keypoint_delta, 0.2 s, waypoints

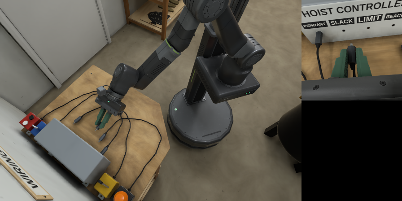R -212 657 263, -49 57 -66, -81 0 59, 14. Base. Camera 733, -1 87 49, 100 1 0

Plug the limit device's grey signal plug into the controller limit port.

R440518498493500505515500487 B500500500
